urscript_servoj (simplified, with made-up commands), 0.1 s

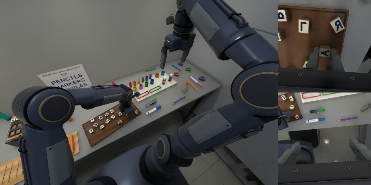R joints 27 -4 23 73 -19 107 -11, 336 -365 377, 0 0 -100, 0 -100 0, 110. L joints -42 54 6 91 -23 53 -19, 376 -125 29, 0 0 -100, -99 -14 0, 23. Torso joints 438. Base. Camera 41 -37 648, 58 -30 -76, -46 -89 0
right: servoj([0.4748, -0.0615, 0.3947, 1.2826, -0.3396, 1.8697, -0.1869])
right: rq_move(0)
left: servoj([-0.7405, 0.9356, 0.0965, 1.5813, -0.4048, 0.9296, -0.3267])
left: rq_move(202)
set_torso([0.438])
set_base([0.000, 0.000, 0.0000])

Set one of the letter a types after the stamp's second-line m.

left: servoj([-0.7347, 0.8888, 0.1066, 1.5748, -0.3941, 0.9803, -0.3451])
left: rq_move(255)
